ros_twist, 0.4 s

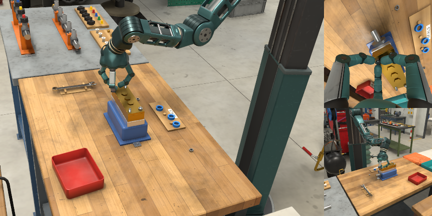R 562 178 119, -6 1 -100, -77 64 5, 15, tips 0 -16 136, 14 8 136, -13 8 136. Base. Camera 582 1321 807, -14 -82 -55, -99 10 9

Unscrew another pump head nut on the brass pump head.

twist: {linear: {x: 0.003, y: 0.001, z: 0.000}, angular: {x: 0.01, y: -0.01, z: -2.23}}
gripper: {position: 0.016}
thumb: {thumb_x: 0.000, thumb_y: 0.000, thumb_z: 0.000}
index: {index_x: 0.000, index_y: 0.000, index_z: 0.000}
middle: {middle_x: 0.000, middle_y: 0.000, middle_z: 0.000}
cmd_vel: {linear: {x: 0.000, y: 0.000}, angular: {z: 0.000}}
